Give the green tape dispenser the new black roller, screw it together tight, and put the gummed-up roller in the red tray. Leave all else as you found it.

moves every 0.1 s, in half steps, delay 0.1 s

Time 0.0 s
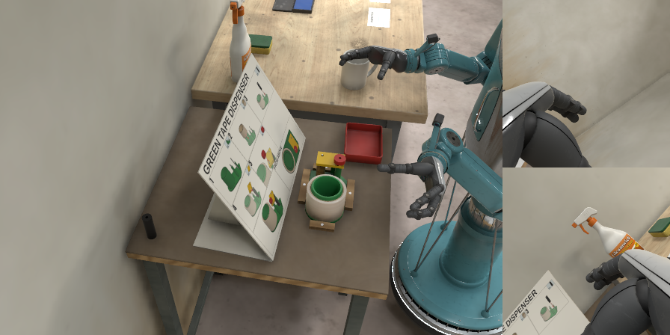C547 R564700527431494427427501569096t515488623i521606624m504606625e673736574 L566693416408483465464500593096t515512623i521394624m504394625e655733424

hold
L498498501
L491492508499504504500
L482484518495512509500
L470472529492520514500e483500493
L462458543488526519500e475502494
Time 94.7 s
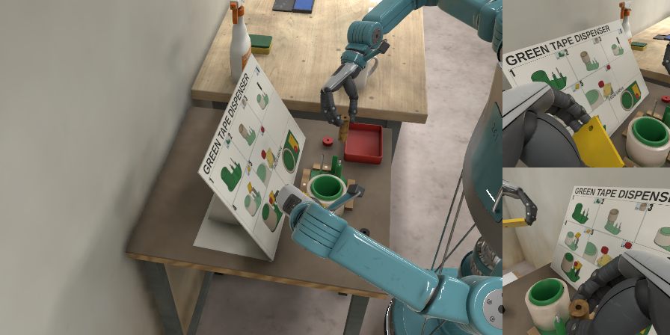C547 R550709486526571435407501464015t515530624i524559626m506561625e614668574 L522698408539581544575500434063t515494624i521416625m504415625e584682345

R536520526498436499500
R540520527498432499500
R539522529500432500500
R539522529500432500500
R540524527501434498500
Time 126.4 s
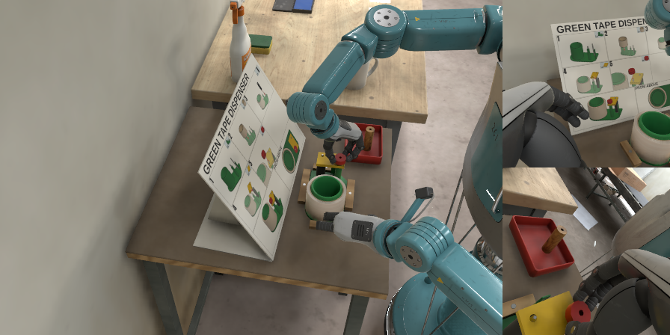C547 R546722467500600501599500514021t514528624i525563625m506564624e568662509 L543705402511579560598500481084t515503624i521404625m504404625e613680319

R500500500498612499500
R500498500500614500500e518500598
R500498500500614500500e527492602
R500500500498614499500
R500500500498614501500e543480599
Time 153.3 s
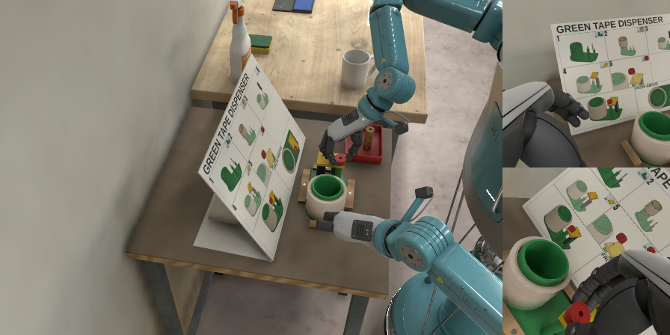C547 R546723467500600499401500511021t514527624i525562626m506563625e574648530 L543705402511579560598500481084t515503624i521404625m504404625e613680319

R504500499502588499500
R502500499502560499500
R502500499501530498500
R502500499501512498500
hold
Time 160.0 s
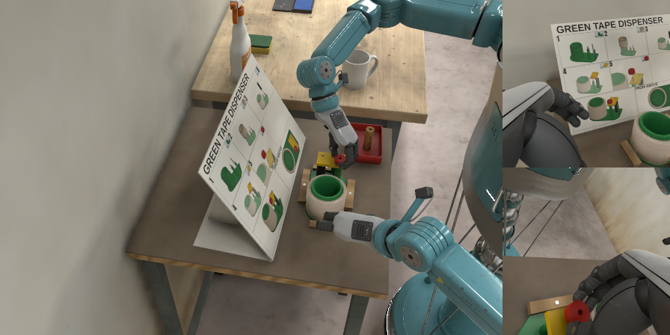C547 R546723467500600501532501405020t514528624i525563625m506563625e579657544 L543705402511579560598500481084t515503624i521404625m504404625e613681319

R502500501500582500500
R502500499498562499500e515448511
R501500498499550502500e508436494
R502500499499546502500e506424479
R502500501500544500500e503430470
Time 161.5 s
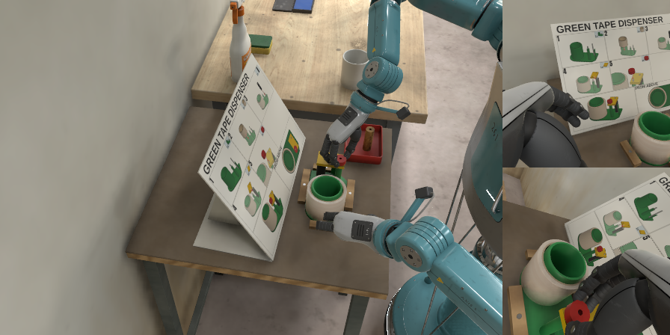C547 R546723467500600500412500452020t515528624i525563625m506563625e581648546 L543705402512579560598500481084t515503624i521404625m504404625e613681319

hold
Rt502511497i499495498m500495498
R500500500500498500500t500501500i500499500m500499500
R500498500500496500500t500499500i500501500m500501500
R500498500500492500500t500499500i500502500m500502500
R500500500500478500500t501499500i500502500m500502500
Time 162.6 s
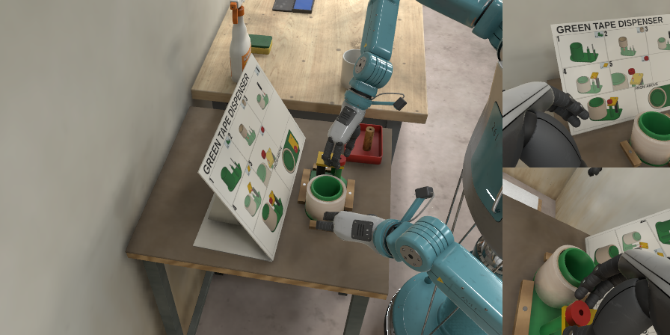C547 R546723467500600500437500423037t515521624i524572625m506573625e584643547 L543705402511579560598500481084t515503624i521404625m504404625e613681319

R496500501502448501500e496518505
R498502499502446501500e497558518
R502502501500444500500e497572518
R502502501500444500500e495572509
R502500501498446499500t500501500
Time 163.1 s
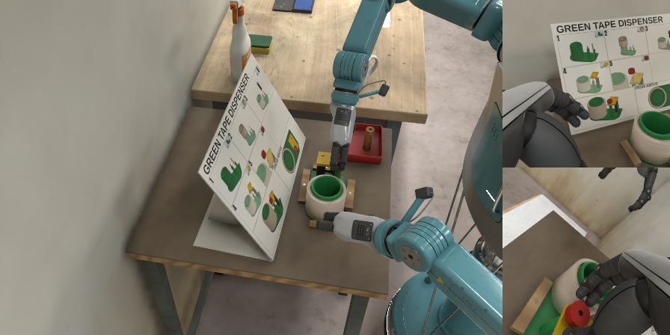C547 R546723467500600500480500402038t515520624i524572625m506573625e583655549 L543705402511579560598500481084t515503624i521404625m504404625e613681319

R502502501498452499500
R500502500500466500500
hold
hold
R500500500500500500500
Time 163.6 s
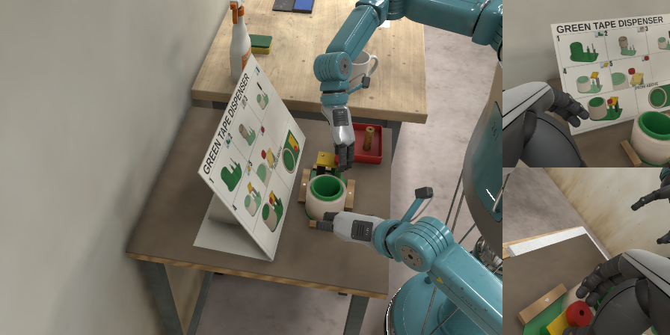C547 R546723467500600500510500401037t515521624i524572625m506573625e581660547 L543705402511579560598500481084t515503624i521404625m504404625e613681319

Rt500505500i500496500m500495500
hold
Ri500496500m500495500
Rt500504500i500496500m500495500
Rt500504500i500496500m500495500
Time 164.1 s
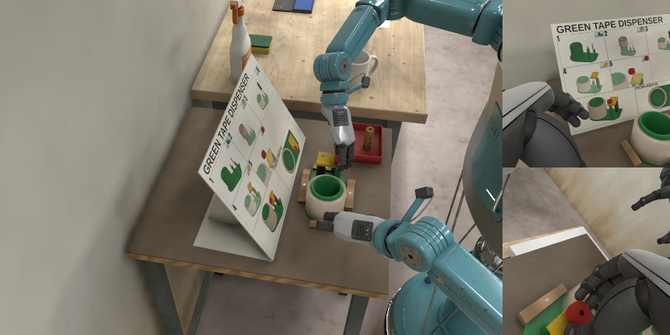C547 R546723467500600500510500401026t515526624i524567625m506567625e581660547 L543705402511579560598500481084t515503624i521404625m504404625e613681319

Rt500499500i500496500m500495500
Ri500496500m500500499
Rt500501500i500501500m500499499
Rt502518495i499495498m500493497
Rt503530490i498488496m499486495
hold
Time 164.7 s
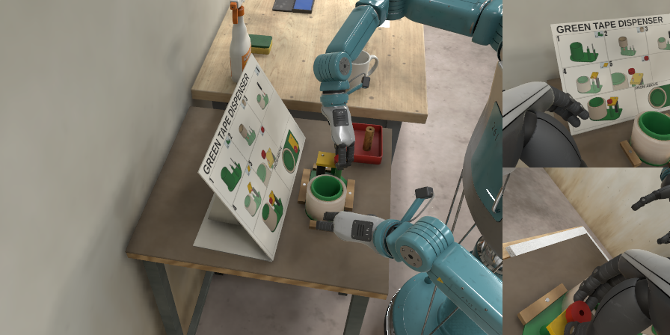C547 R546724467500600500510500401020t516529624i524564625m506564625e581660547 L543705402511579560598500481084t515503624i521404625m504404625e613681319

Rt502526491i498488496
Ri498488496
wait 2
R498498499500512500500
R498500499500526500500
R500500500502540501500
R500500500502550501500
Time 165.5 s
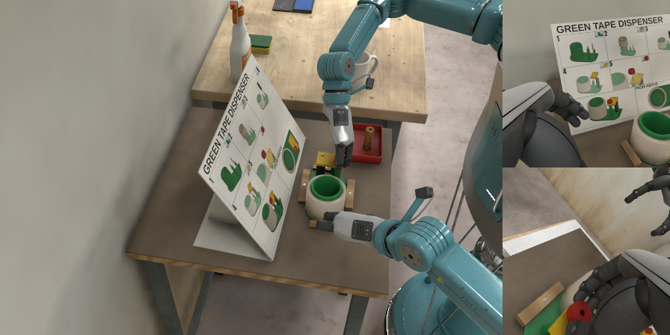C547 R546724467500600500498500400020t514528624i524563625m505564625e582659548 L543705402511579560598500481084t515503624i521404625m504404625e613681319

R500500500500558500500
R500498500498562499500
R500500500500562500500
R500500500500560500500
R498500499500558500500t507528490i498488496m500486494
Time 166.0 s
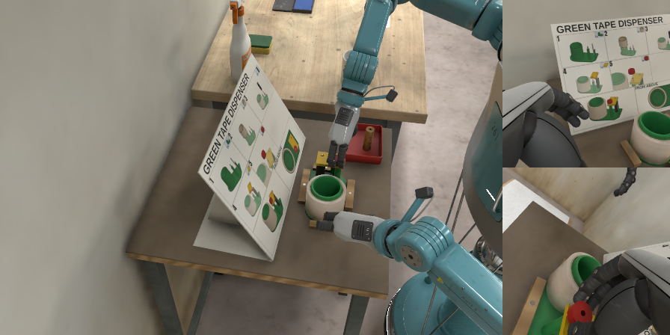C547 R546724467500600501443501417020t511529624i524562625m505564625e584651550 L543705402511579560598500481084t515503624i521404625m504404625e613681319

R498500501500552500500t508531487i498487495m500484492
R498498501500534500500t509534485i497485494m500482491e494504492
Rt510536484i497484494m499481491
Rt511535484
Rt512535484
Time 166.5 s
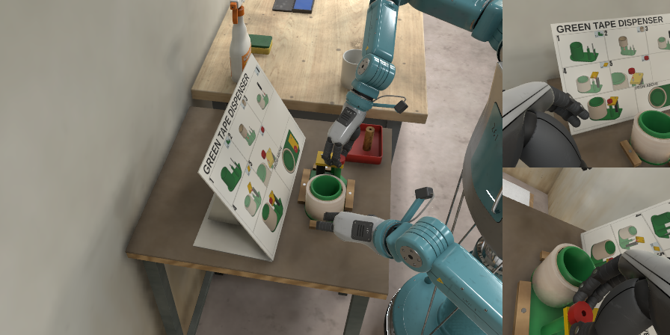C547 R546723467500600500425500434019t510530623i524562624m505565625e583652550 L543705402512579560598500481084t515503624i521404625m504404625e613681319

R499500502500504500500
R498500499500518500500
R498500499500532500500
R500500500500542500500t513535484
R500502500500548500500
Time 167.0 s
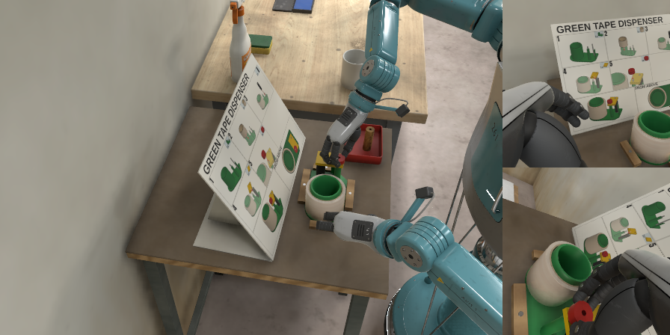C547 R546723467500600500414500449018t510530623i524562625m505565625e582654548 L543705402511579560598500481084t515503624i521404625m504404625e613681319

R499500502500548500500
R499500502500542500500e483500472
R499500502500536500500
R500500500500528500500t514535484i496483493m500480491
R499502502502520501500
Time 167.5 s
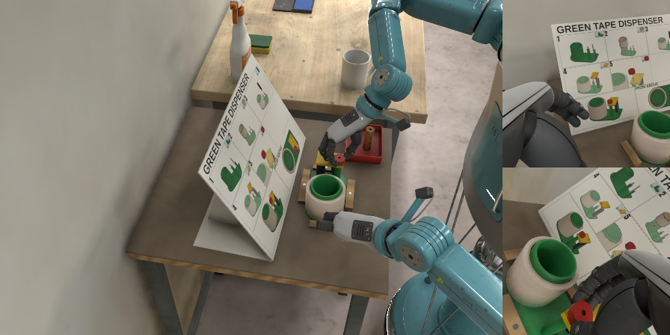C547 R546723467500600500402500481018t510530623i524562625m505565625e578655542 L543705402511579560598500481084t515503624i521404625m504404625e613681319

R499500502502512501500t516535484
R499500502500498500500
R499500502500484500500
R499500502500476500500
R499500502500474500500
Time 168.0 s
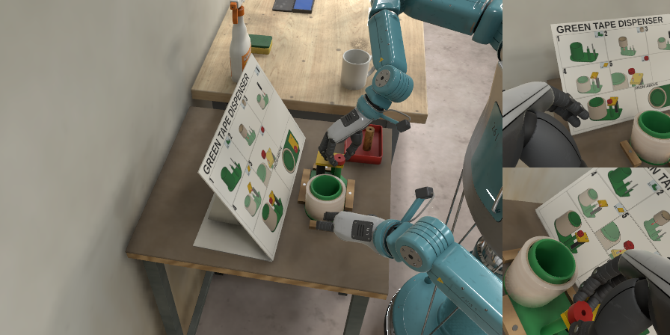C547 R546723467500600500403500475019t512529624i523562625m505564625e579655543 L543705402511579560598500481084t515503624i521404625m504404625e613681319

R499500502500482500500
hold
R500500500
hold
Rt509528489i498486495m501487494
Rt503510498i499495499m500495499
Rt500499500i500501500m499500500
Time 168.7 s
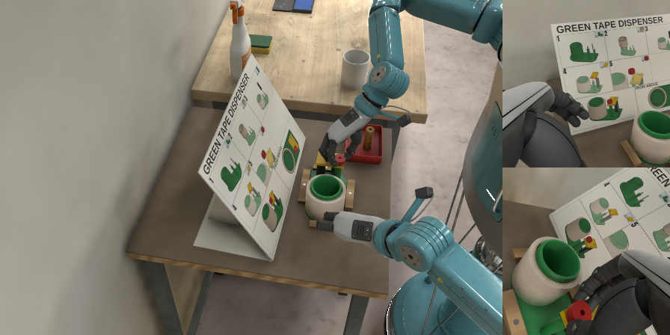C547 R546723467500600500406500467020t514528624i524563625m505564625e580655545 L543705402511579560598500481084t515503624i521404625m504404625e613681319

Rt500499500m499501500
Rt501499500i500502500m500502500
R500498500t501499500i500502500m500502500
Rt501495500i500506500m500505500
Rt502489500i500512500m501511500
Rt501486500i500516501m501515500
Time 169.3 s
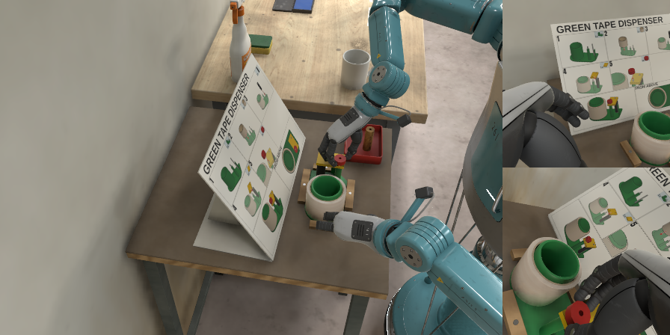C547 R546723467500600500406500467028t514524624i524567625m504567626e580655545 L543705402511579560598500481084t515503624i521404625m504404625e613681319

Rt501485500i500517500m501517500
Rt500484500i500517500m501517500
Rt500486500i500514500m501515500
Ri500508500
hold
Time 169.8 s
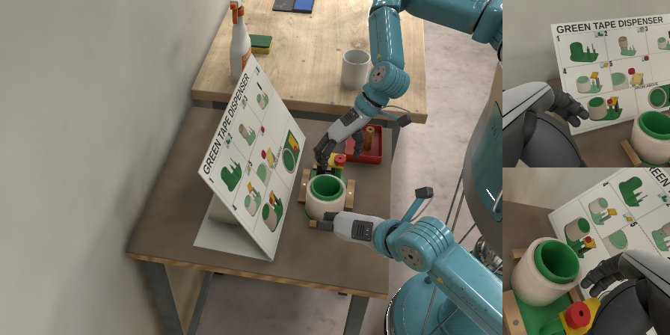C547 R546723467500600500406500467080t515500625i524595626m506594626e580655545 L543705402511579560598500481084t515503624i521404625m504404625e613681319

hold
hold
R500498500
R500496500
R500494500
R500488500
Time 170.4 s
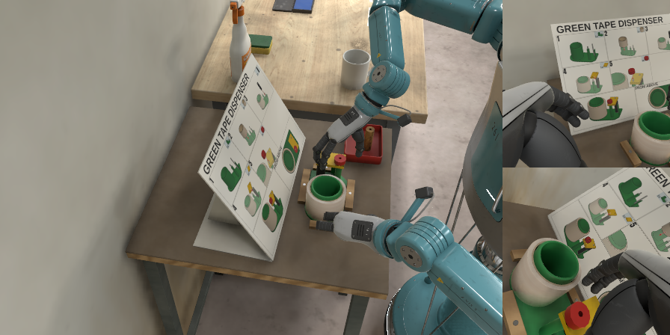C547 R546722467500600500406500467084t515497625i524596626m506597626e580654545 L543705402511579560598500481084t515503624i521404625m504404625e613681319

R500478500
R501460504494500498500e512474510
R503446511489502497500
R506444523481504494500
R508450530473506492500
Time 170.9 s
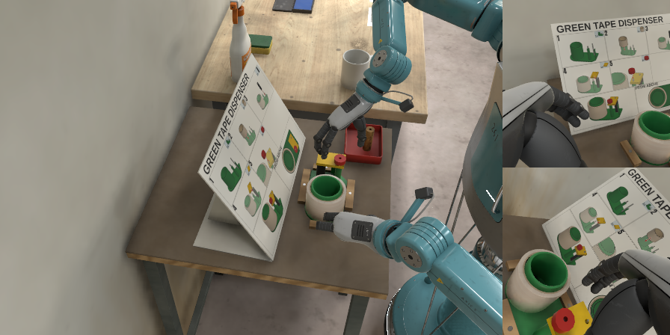C547 R546712469502600492405499469084t515497625i524596626m506597626e585649551 L543705402511579560598500481084t515503624i521404625m504404625e613681319

R509462534467508492500
R509472534467508492500
R509478534467508490500
R509480532467508490500
R511480533467508492500
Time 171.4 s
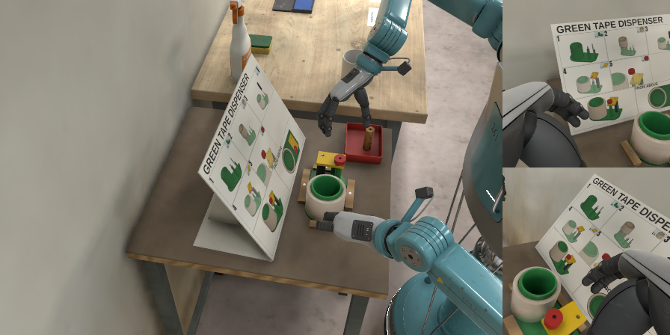C547 R549704477508593463403499476084t515497625i524596626m506597626e601654567 L543705402511579560598500481084t515503624i521404625m504404625e613681319

R510480535467508492500
R509482534467508490500
R507482531469506491500
R506484527475506494500
R506488521480506496500
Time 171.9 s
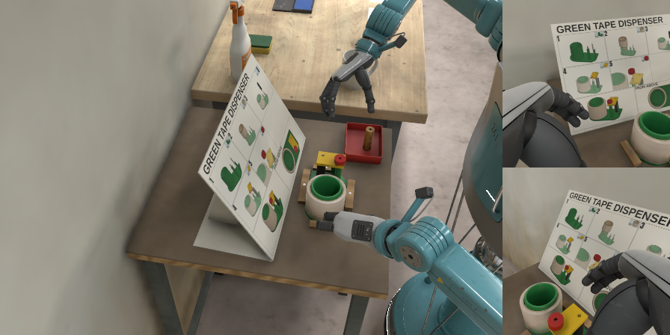C547 R551698484510578438401499483084t515497625i524596626m506597626e616659575 L543705402511579560598500481084t515503624i521404625m504404625e613681319

R503494509489502497500
R501498502
hold
hold
hold
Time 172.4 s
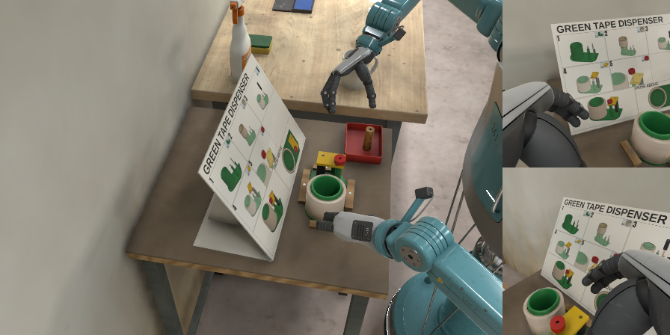C547 R552697485511574434401500484084t515497625i524596626m506597626e619659576 L543705402511579560598500481084t515503624i521404625m504404625e613681319

hold
hold
hold
hold
hold
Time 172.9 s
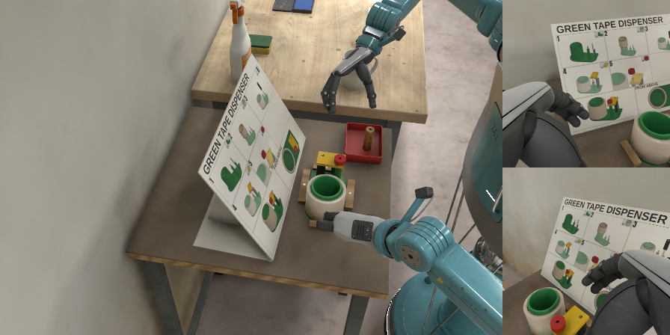C547 R552697485511575434401500484084t515497625i524596626m506597626e619659576 L543705402511579560598500481084t515503624i521404625m504404625e613681319

done
